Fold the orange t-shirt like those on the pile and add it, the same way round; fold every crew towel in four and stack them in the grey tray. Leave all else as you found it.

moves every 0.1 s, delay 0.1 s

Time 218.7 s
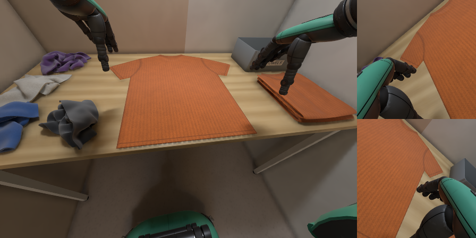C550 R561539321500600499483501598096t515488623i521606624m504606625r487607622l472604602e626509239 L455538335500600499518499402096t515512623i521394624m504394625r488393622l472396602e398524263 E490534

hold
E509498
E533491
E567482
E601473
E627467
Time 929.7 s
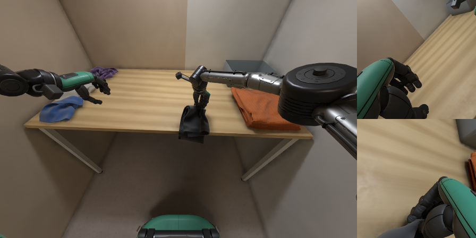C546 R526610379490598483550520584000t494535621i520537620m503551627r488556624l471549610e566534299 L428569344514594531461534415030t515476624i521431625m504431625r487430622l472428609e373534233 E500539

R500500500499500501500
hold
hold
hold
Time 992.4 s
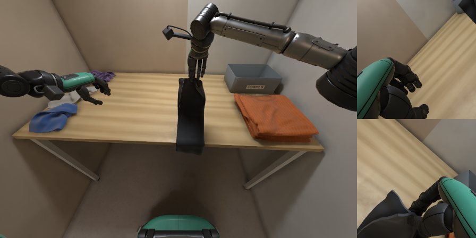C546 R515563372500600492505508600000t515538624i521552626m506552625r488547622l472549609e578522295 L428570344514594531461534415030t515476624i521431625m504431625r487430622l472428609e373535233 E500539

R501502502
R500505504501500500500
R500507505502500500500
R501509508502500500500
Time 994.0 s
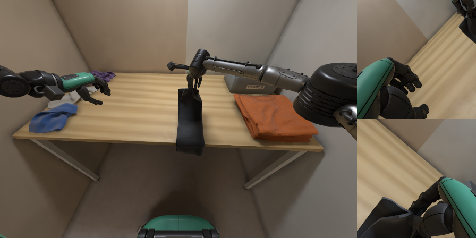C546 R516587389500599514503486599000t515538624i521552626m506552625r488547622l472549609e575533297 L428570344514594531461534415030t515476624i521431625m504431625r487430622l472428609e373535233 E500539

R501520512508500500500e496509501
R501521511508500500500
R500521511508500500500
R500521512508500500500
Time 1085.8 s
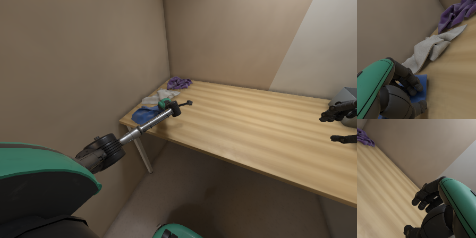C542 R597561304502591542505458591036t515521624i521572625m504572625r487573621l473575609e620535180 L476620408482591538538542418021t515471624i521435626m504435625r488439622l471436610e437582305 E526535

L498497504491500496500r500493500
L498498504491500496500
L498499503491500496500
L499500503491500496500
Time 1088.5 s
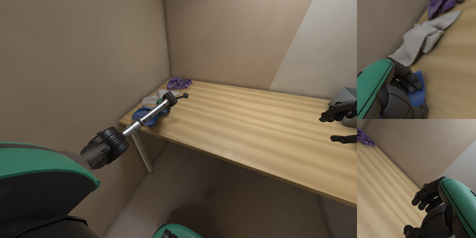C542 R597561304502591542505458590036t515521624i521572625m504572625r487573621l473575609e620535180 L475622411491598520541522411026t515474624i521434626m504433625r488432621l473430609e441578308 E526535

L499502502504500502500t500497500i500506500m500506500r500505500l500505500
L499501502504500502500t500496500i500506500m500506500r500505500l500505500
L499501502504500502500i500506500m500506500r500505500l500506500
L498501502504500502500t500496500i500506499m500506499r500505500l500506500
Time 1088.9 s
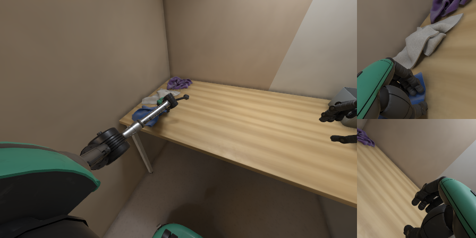C542 R597561304502591542505458590036t515521624i521572625m504572625r487573621l473575609e620535180 L474622412488596525540528413015t515470624i521442626m504439626r487437622l473436610e440579308 E526535

L498501502504500502500t500496500i500506499m500506499r500505500l500506500
L499501502504500502500t500496500i500506500m500506500r500505500l500506500
L499501502504500501500t499496500m500505500r500505500l500506500
L499501501503500501500t500495500i500506499m500506500r500505500l500506500
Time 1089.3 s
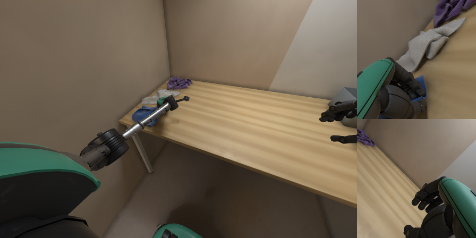C542 R597561304502591542505458590036t515521624i521572625m504572625r487573621l473575609e620535180 L473622413486594530539533414006t515467624i521447626m504445626r487442622l472443610e440579307 E526535

Lt500494499m500507499r500506500l500506499
L499502500t500492499m500507499r500506500
Lt501481494i499511496m501505497r500507499
Lt504465484i498520490m502509494
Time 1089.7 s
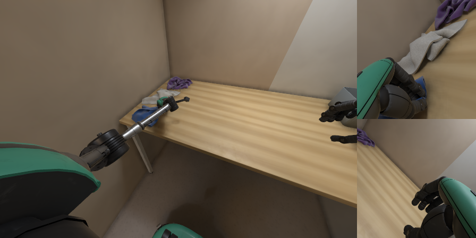C542 R597561304502591542505458590036t515521624i521572625m504572625r487573621l473575609e620535180 L473622414485593533539536415002t515466625i521449626m503450626r487448623l472450609e440580307 E526535

Lt506453473i496528485m502513492
Lt506455474r502508496
hold
hold
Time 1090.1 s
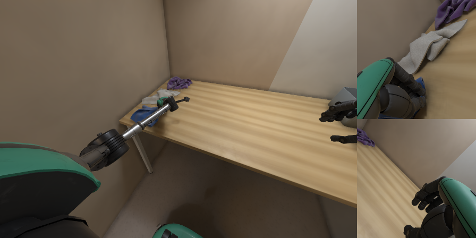C542 R597561304502591542505458590036t515521624i521572625m504572625r487573621l473575609e620535180 L473622414484593533539536415000t516463625i522448626m504451625r487451622l472451609e440580307 E526535

hold
Lr501503499
hold
L500499499
L500496499499501499500
L501491498499503499500
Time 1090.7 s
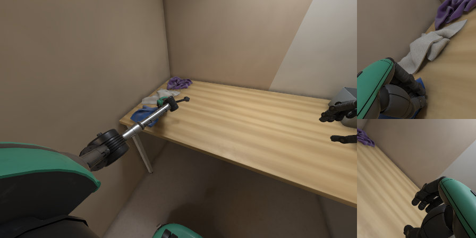C542 R597561304502591542505458590036t515521624i521572625m504572625r487573621l473575609e620535180 L473621413484593533539536415000t516463625i522448626m503451625r488454620l472451609e440580307 E526535

L501486497499505499500e487496501
L502481496499505499500
L502480496498505499500
L503480496498505499500
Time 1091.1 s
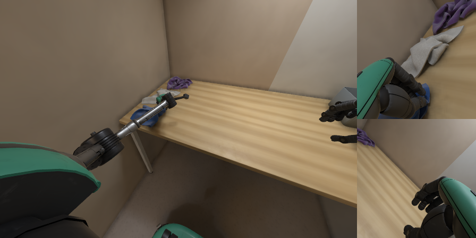C542 R597561304502591542505458591036t515521624i521572625m504572625r487573621l473575609e620535180 L474616412487594532534535413000t516463625i522448626m503451625r489457619l472451609e436578307 E526535

L502481497498505500500
L502481497499506500500
L502482497499505499500
L501486497499504499500
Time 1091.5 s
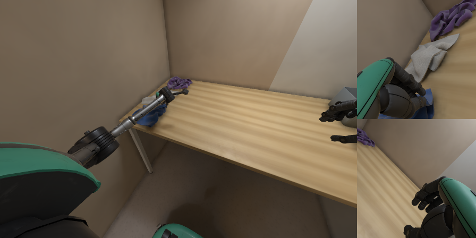C542 R597561304502591542505458591036t515521624i521572625m504572625r487573621l473575609e620535180 L475609411490595531528532410000t516463625i522448626m503451625r489457619l472451609e432577307 E526535

L501491498
L500496499499501500500
hold
hold
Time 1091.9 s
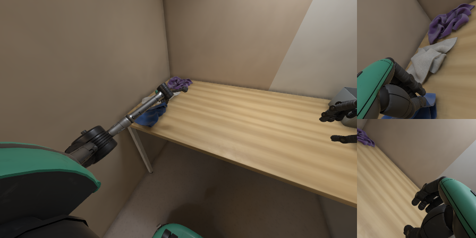C542 R597561304502591542505458591036t515521624i521572625m504572625r487573621l473575609e620535180 L476605410492595530525531408000t516463625i522448626m503451625r489457619l472451609e430576307 E526535

hold
L501498499
L501497499500501500500
L503494498501502500500
L503492497501503500500
L505489495501503500500
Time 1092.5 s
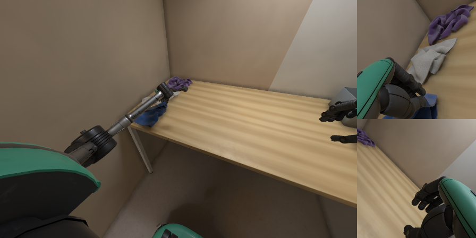C542 R597561304502591542505458591036t515521624i521572625m504572625r487573621l473575609e620535180 L476604409492595530523531408000t516463625i522448626m503451625r489457619l472451609e430576307 E526535

L506486494500504500500
L508483493501505500500
L509480492501506500500
L510478490501506500500e492493501
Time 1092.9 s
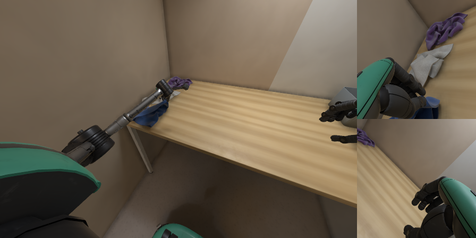C542 R597561304502591542505458591036t515521624i521572625m504572625r487573621l473575609e620535180 L479598407494595532518532407000t516463625i522448626m503451625r489457619l472451609e428575307 E526535

L511474489501507500500
L513471487502508500500
L514470486502509500500
L515469485502510501500
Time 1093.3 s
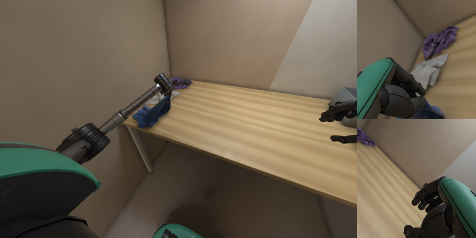C542 R597561304502591542505458591036t515521624i521572625m504572625r487573621l473575609e620535180 L484588403497594534509534407000t516463625i522448626m503451625r489457619l472451609e425572307 E526535

L515467485502510500500
L516466484502510500500
L516467484502510499500
L515468484503511499500
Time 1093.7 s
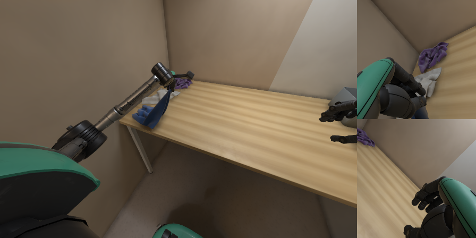C542 R597561304502591542505458591036t515521624i521572625m504572625r487573621l473575609e620535180 L489577397501593537497537407000t517463625i522448626m503451625r489457619l472451609e423570308 E526535

L514467484503511499500
L514466484503511499500e496489504
L515467484503511499500
L516468483503511498500
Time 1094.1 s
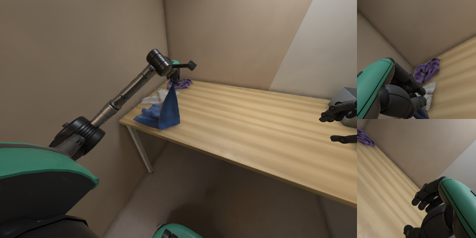C542 R597561304502591542505458591036t515521624i521572625m504572625r487573621l473575609e620535180 L497562390509591541482542411000t517463625i522448626m503452625r489457619l472451609e422567309 E526535

L515468483503511498500
L515467483503511499500
L515468483503511499500
L515468482503511499500
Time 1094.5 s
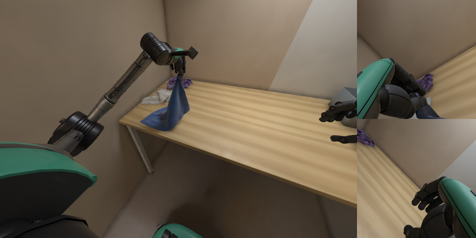C542 R597561304502591542505458591036t515521624i521572625m504572625r487573621l473575609e620535180 L503548383517589543470546417000t517463625i522447626m503452625r489457619l472451609e423563311 E526535

L516469482503511498500
L516469482503511498500
L516469482503512499500
L516470481503512499500
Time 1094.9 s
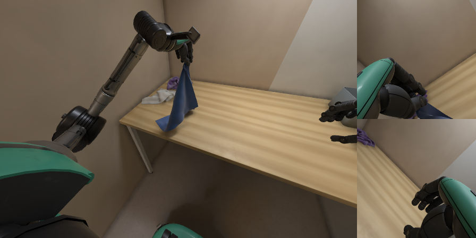C542 R597561304502591542505458591036t515521624i521572625m504572625r487573621l473575609e620535180 L510536376525587543458550424000t517463625i522447626m503452625r489457619l472451609e426560314 E526535

L517471481503512498500
L518472481502513497500
L518472481502515497500
L518472480502516497500
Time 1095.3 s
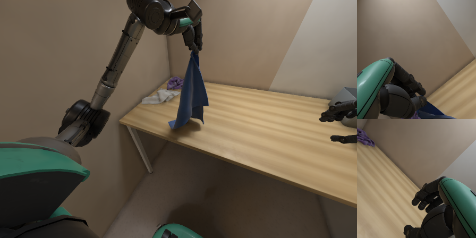C542 R597561304502591542505458591036t515521624i521572625m504572625r487573621l473575609e620535180 L517524368534584542447554435000t517463624i522447626m503452625r489457619l472451609e430557317 E526535

L518473480502516497500
L518474480502515497500
L518475480502515497500
L517477481502514497500
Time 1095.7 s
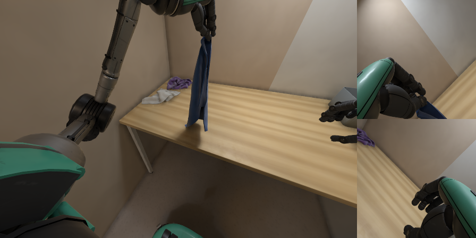C542 R597561304502591542505458591036t515521624i521572625m504572625r487573621l473575609e620535180 L525513360546582535436558449000t518463624i522447626m503452625r489457619l472451609e436553319 E526535

L516479483502513497500
L514482485502511497500
L513484486501510497500
L511487488501508498500
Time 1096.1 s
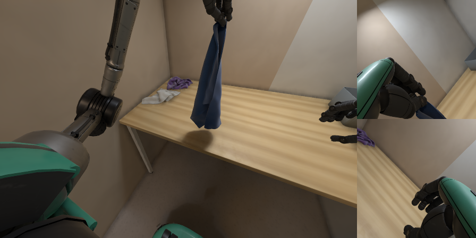C542 R597561304502591542505458591036t515521624i521572625m504572625r487573621l473575609e620535180 L532504353555579528430562463000t518463624i522447626m503453625r489457619l472451609e442550321 E526535

L509489490501507499500
L508491492501506499500
L506493494501505499500
L504495495
